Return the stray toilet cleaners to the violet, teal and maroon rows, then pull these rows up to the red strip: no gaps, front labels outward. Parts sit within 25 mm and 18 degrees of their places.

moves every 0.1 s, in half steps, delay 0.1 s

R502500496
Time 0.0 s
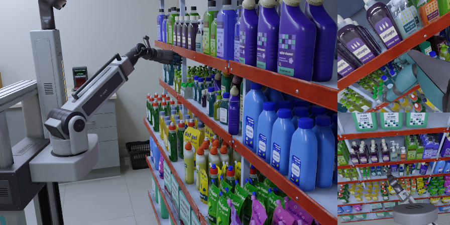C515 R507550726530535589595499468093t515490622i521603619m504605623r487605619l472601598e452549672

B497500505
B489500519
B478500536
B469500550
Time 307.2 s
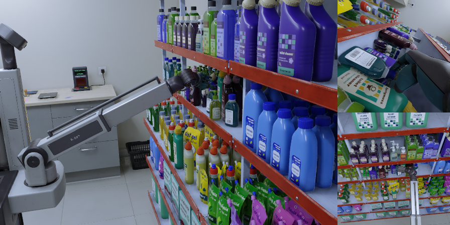C515 R558586688589532533465500594026t514528622i521569623m504570623r488564619l472565608e503577642

R502506499t501514496i499490498m500494498
Rt501505499i500497500m500498500
Rt501500500i501500500m501500500
Rt501500500i501501500m501500500r500501500l500501500
Rt501499500i500501500m500500499r500502500l500502500
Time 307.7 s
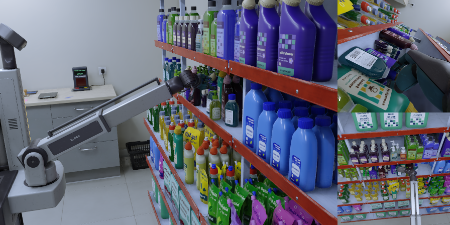C515 R558586687589532533465500594030t514526622i521570623m505571623r488564619l472566608e503577642

Ri500501500m500501500
Rt501497500i500503500m500503500r500504500l500504500
Rt501494500i500504500m500506500r500507500l500506500
Rm500504500r500508500l501507500
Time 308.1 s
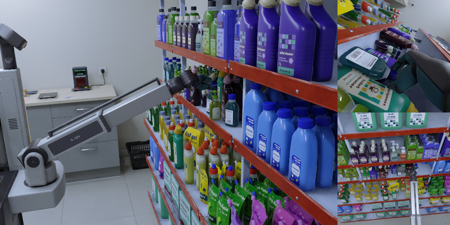C515 R558587688588533533465500594038t515522622i521574623m504576623r488570619l472571608e503578642

Rt500497500m500501500r500506500l500507499
Rm500498500
Rr500502500
Rl500501500
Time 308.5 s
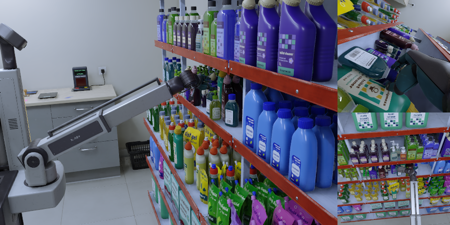C515 R558587688588533533465500594040t515520622i521575623m504575623r488574619l472577607e503578642

hold
Rt500501500
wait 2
R498500497
Rt500502500i500495500m500498500r500499500l500498500
Rt500505500i500492500m500495500r500495500l500494500
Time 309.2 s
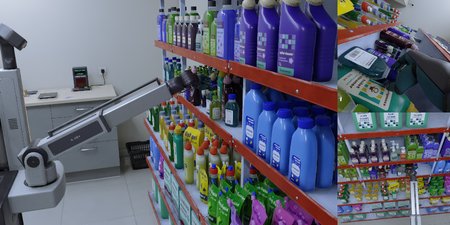C515 R558587687588533533465500594039t515521622i521575623m504574623r488575619l472577607e502578642

R501500497t500505500i500491500l500496500
Rt500502500i500491499m500495500r500496500l500495500
Rt500499500i500496500m500495500r500496500l500494500
Rm500495500r500496500l500493500
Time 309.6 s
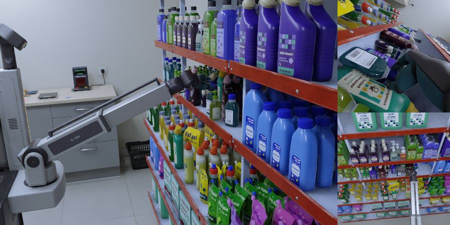C515 R558587687588533533465500594030t515523622i521567623m504569623r488570619l472571607e502578641

Rm500495500r500496500l500494500
Rm500495500r500496500l501495500
Rt500504499i500496499m500500499r500495500l501496500
Rt501513497i500493499m500499499r500493500l500497500
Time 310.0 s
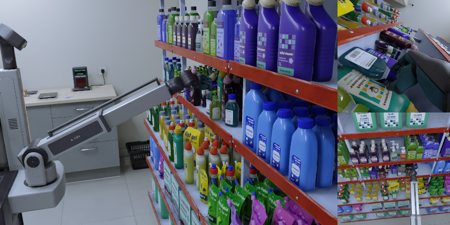C515 R558587687588533533465500594029t515521622i521565623m504564623r488564619l473563608e502578641

Rt502520494i499489497m500497498
Rt502524493i499486497m500494498
R502498499t502521493i499485496
R503494501m500493498r500499500l500499500
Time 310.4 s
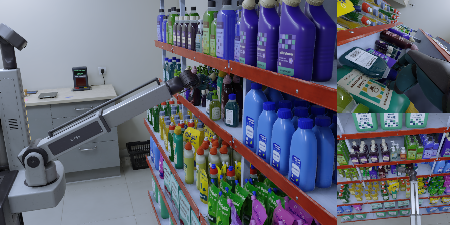C515 R558587687588533533465500594026t515525622i521566623m504565623r488559619l472561608e502578641

R504490502i499484496
R505492504t502520494
R505496504
hold
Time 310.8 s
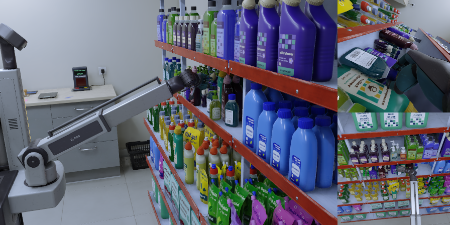C515 R559586688588533533465500594025t515525622i520566623m504564623r488558619l472560608e503576642

R500498500
hold
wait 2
R503500498
R507502496
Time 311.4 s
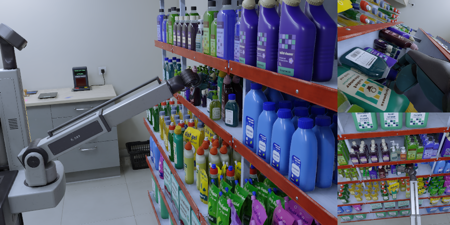C515 R559586688588533533465500594025t515525622i520566623m504564623r488558619l472560608e504576643

R505504497
R502506496
R501504497t500520493i500484496
R502502499t500515495i500488497m500495498
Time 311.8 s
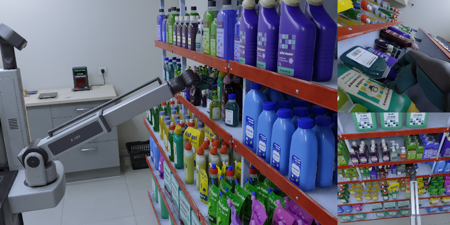C515 R560587688588533533465500594025t515525622i520566623m504564623r488558619l472560608e504577642

R502502499t500505499i500496499m500498499
Rt501500500i499500500m500501500
Rt501499500i500501500r500501500l500501500
Rm500501500r500502500l500502500
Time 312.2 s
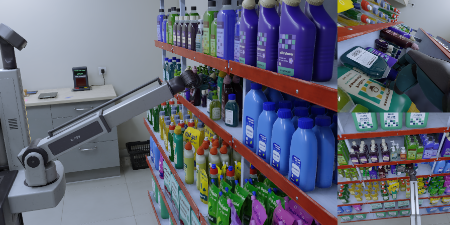C515 R560587688588533533465500594029t515523622i520568623m504566623r488559619l472560608e504577642

Rt500499500i500501500
Rt500497500i500502500m500503500r500504500l500504500
Rt500494500i500508499m500509499r500509500l500509500
Rt500496500r500512500l499513500
Rt500499500i501505499r500512500l500511500
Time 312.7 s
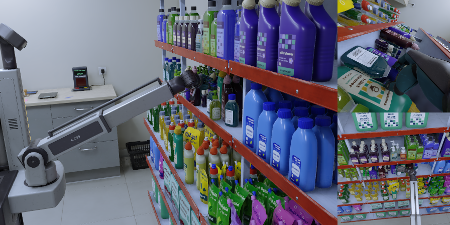C515 R560587688588533533465500594039t515520622i520575623m504573623r488568619l472570608e504578642

Ri501501500m500501500
Ri501499501l501503500
Rt499500501
Ri500499500
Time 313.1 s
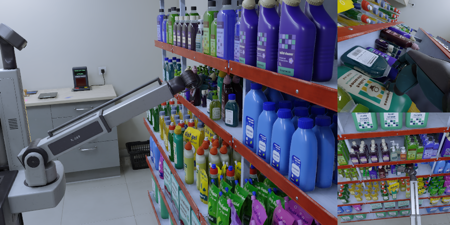C515 R560587688588533533465500594040t515520622i521575623m504575622r488575619l472576607e504578642

hold
Rt499500500
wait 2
R503500501
Rt500499500
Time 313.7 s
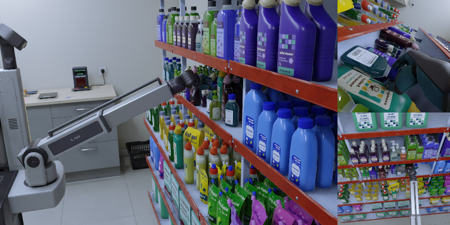C515 R560587688588533533465500594039t515521622i521575623m504575623r488575619l472577607e504578642

hold
hold
R499502498501500497500t500497500i500501500m500502500r500502500l500502500
R494502499t500496499i500502500
R492500498502500496500t500496500i500503500m500503500r500503500l500503499
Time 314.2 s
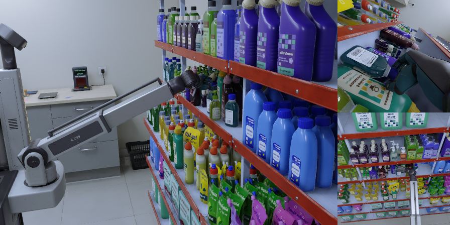C515 R559587688589532533465501594042t515519622i521576623m504576623r487576619l472578607e503578642

R493500500501500494500t500498500
R493500500501500494500t500498500i500503500m500503500r500503500l500503499
R493500500502498496500
R493500500502498496500t501496500i500504500m500504500r500504500l500504499
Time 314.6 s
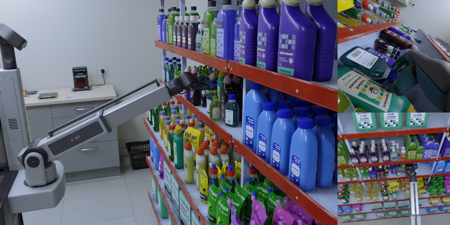C515 R557587688590528534464501593047t514516622i521579623m504579623r487579619l472581607e501580642

R496502500502500496500t501498500i500502500m500502500r500502500l500502500
R496502500502500496500t500495500i500505500m500505500r500505500l500504499
R494500499t500498500i500502500m500502500r500502500l500502500
R493498500501500497500t500495500i500505500m500505500r500505500l500504499
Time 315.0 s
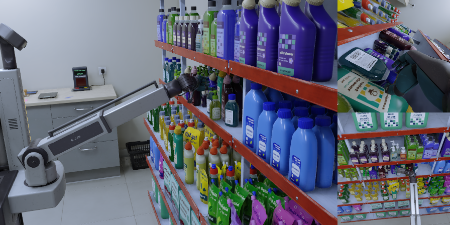C515 R556587689590525535464500593056t515512622i521583623m504583623r487584619l472585606e499581642

R493500500501498494500t500498500i500502500m500502500r500501500l500502500
R488502503505498492500t500495500i500505500m500505500r500505500l500504499
R483502504505498490500t500498500i500501500m500502500r500502500l500502499
R477502508504496488500t500495500i500504499m500504500r500505500l500504499
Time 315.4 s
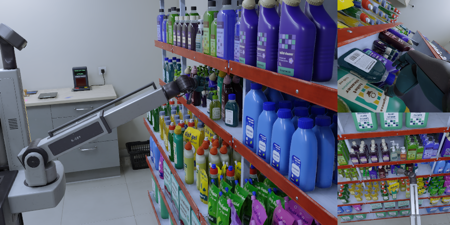C515 R554587689591520536463500593063t515509622i521587623m504587623r487587619l472588605e496584642

R475502509504496488500t500498500i500501500m500502500r500502500l500502499
R479502509503498491500t500495500i500505499m500505500r500505500l500504499
R488502508503498493500t500499500i500501500m500501500r500501500l500501500
R493502507504496495500t500496500i500503499m500503500r500503500l500503499
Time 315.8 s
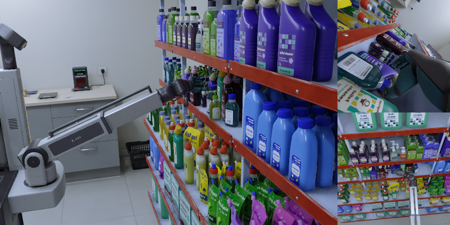C515 R548587692592511539461501592071t515504622i521591622m503591623r487592619l472592603e491588643

R493502507502496496500t500499500i500501500m501500500r500501500l500501500
R492502505502498496500t500496500i500504499m501504500r500504500l500503499
R490500507502498496500t501500500i499500500m500501500r501500500l501500500
R490500511502496496500t500497500i500503499m500504500r500503500l500502499
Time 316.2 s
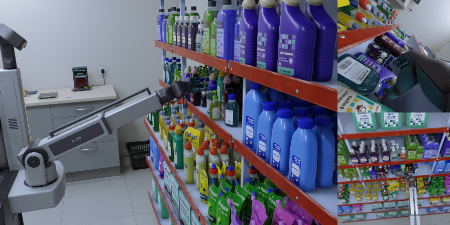C515 R547588693591507541459500591076t515502622i521593622m504593623r487594619l472593603e490590644

R489502517502494496500t500501500i500500501m500499500r500499500l500499500
R482502528503490493500t500497500i500503500m500503500r500503500l500502499
R475502542505486492500t500494500i500505499m500506500r500505500l500505498
R471504566504482495500t500490500i500508498m500510500r500510500l500507497
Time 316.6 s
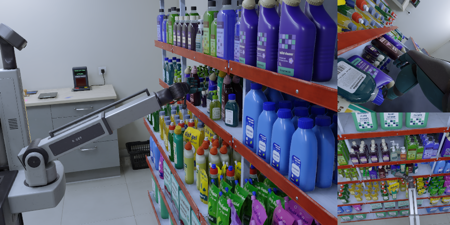C515 R542588701588502548452500588081t515500622i521596621m504596623r488596619l472595602e489592648

R471506583502480496500t500491500i500507498m500508500r500506501l500506497
R475508590501482497500m500505500
R482508586500488500500r500502500
R493508574500492500500
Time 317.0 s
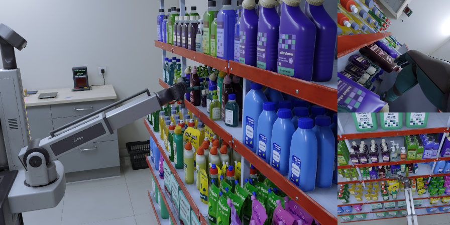C515 R536589720581500558442500581093t515491622i521603619m504604623r487603620l472601599e489594662

R499506558
R501502531500498500500
R500500507
hold
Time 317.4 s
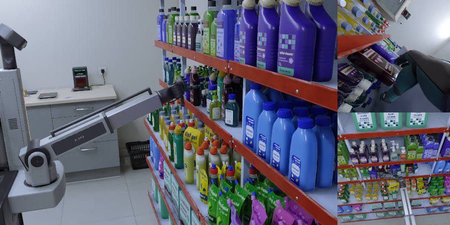C515 R536590729580500560440501580093t515490622i521603619m504604623r487605620l472601599e490595669

hold
R506502513
R510504530
R514504536501500502500
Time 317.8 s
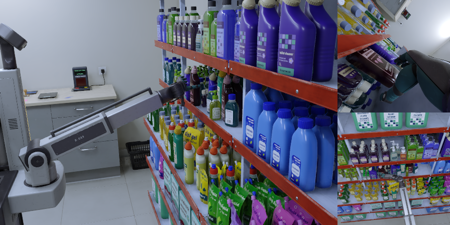C515 R537591733580500560440500580093t515490622i521603619m504604623r487605620l472601599e491595672

R516504532
R519504526
R516502518500502500500
R510500508
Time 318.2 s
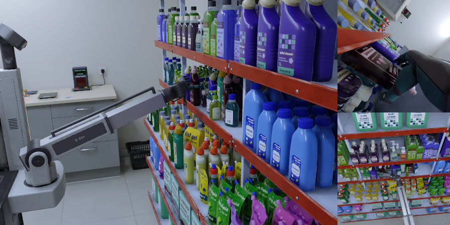C515 R540591739580500559441500580093t515490622i521603619m504604623r487605620l472601599e494596678

R504500500
hold
Rt500503500i500497501m500496500r500498500l500498501
Rt500504500i500496501m500495500r500496500l500497502
Rt500505500i500496501m500495500l500498501
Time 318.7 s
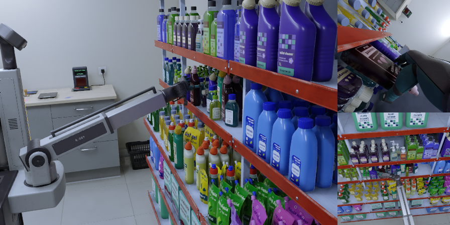C515 R540592739581500559441500581093t515493622i521600620m504601623r487603620l472599600e495596678

Rt500505500i500497501m500495500r500496500
Rt500505500i500501500m500495500r500496500l500498501
Rt500505500m500495500l500497502
Rt500505500i500499500m500495500r500497499
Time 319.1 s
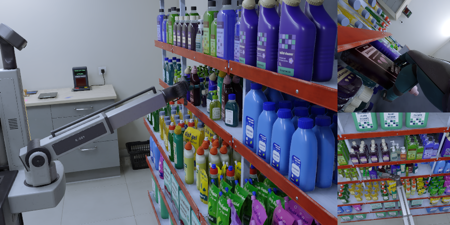C515 R540592739581500559441500581084t515498622i521599621m504596623r488598620l472598601e495596678

Rt500505500i500496501m500495500r500497499l500497501
Rt500499500i500497501m500499500r500496500l500497502
Rt500499500i500503499r500494500
Ri500503499r500494500l500500501
Ri500499500r500499500l500498501
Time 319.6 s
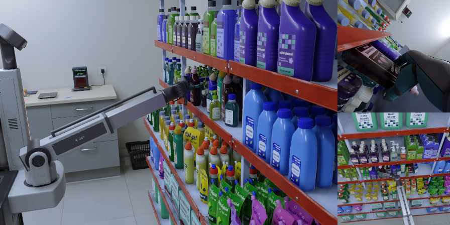C515 R540592739581500559441500581083t515499622i521599621m504595623r487593619l472593603e495596678

Rr500501500l500496501
Ri500502500
Rl500497501
Rl500502500
Ri500499500m500499500l500510496
Ri500496501l500507497
